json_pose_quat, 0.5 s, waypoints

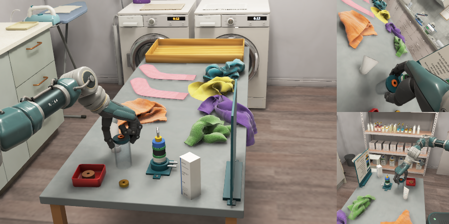R 507 -73 78, 0 -1 -100, 85 53 -1, 43, tips 14 17 125, 24 74 126, 6 75 125, -10 40 66, -21 39 60. Base. Camera 654 -1123 629, -1 91 -41, 100 -1 -5
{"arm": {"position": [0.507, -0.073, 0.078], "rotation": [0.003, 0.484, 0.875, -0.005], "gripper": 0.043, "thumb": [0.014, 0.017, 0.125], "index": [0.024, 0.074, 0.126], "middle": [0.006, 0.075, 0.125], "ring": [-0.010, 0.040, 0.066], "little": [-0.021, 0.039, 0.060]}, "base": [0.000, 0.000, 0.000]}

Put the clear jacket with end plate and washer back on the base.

{"arm": {"gripper": 0.025, "thumb": [0.016, 0.032, 0.122], "index": [0.023, 0.066, 0.124], "middle": [0.006, 0.068, 0.123], "ring": [-0.010, 0.040, 0.060], "little": [-0.020, 0.040, 0.054]}}
